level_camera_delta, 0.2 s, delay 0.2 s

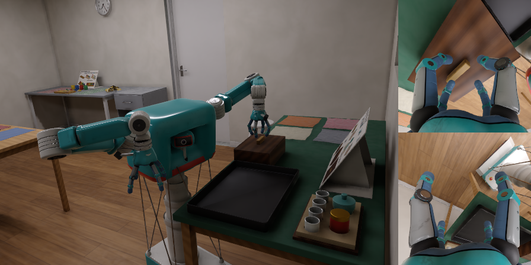R -212 457 947, 0 100 0, 69 0 72, 126, tips 0 -73 123, 72 0 123, 0 72 123, -72 0 123. L 271 484 1475, 0 100 0, -54 0 -84, 62, tips 0 38 123, 37 0 124, 0 -37 123, -38 0 123. Base. Camera 635, -2 29 96, 100 8 0

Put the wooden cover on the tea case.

R500500499t500500500i500500500r500500500 L500500499500500500501t500500501i500500500m500500500r500500500 B502498535
